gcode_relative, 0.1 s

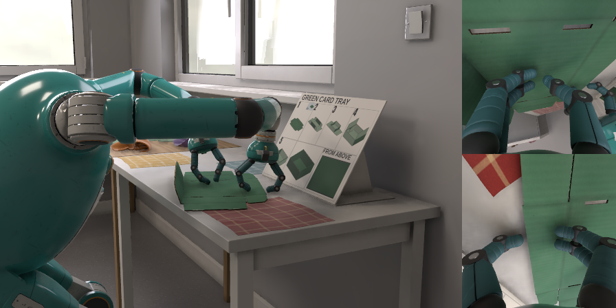R 572 -52 3, -12 3 -99, -95 29 13, 45, tips 0 -31 129, 12 31 131, -12 30 131. L 475 75 25, 5 -50 -87, 93 -29 22, 10, tips 0 15 145, 12 -11 145, -12 -14 147. Base. Camera -37 -1405 365, 36 92 -17, 93 -36 -1

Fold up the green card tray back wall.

T1 G91 G1 X-0.8 Y0.0 Z-0.4 A0.0 B0.0 C0.0 S44.9
T2 G91 G1 X0.0 Y0.0 Z0.0 A0.0 B0.0 C0.0 S29.7
